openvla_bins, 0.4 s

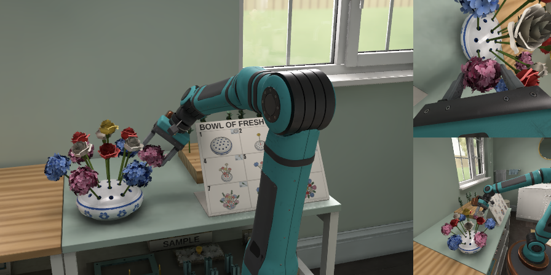R -171 54 1446, -64 72 27, -77 -58 -27, 75. Base. Camera 1423, -1 -95 -30

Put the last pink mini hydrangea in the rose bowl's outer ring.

128 128 128 128 128 128 209 128 128 128
